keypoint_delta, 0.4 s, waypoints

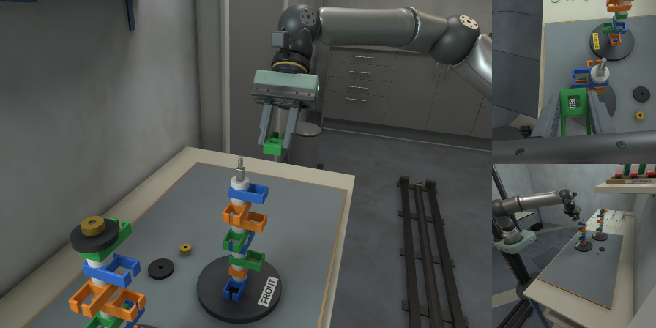R 54 248 560, -20 77 -61, -95 0 31, 31. Base. Camera 566, 1 46 89, 100 -2 0

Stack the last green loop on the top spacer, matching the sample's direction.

R449481465486500503506499499 B500500500
